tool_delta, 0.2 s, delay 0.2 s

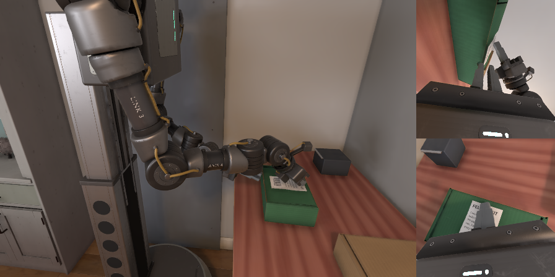R 322 424 636, 64 71 29, 37 5 -93, 0. L 179 425 676, 86 23 -46, 24 -97 -4, 10. Base. Camera 513, 0 38 92, 100 0 0

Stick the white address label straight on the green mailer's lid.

R496500504500499500501 L503468511500500500500 B500500500
